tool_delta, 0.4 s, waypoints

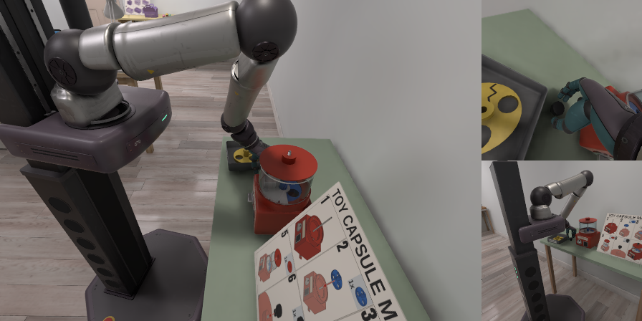R 100 540 636, 0 100 0, 100 0 -2, 43, tips 15 18 124, 23 76 125, 6 76 125, -10 40 66, -21 39 59. Base. Camera 1293, 2 61 79, 100 -3 0

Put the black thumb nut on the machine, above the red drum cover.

R500499504500500500494t500506500i500495500m500496500r500500500l500500500 B500500500
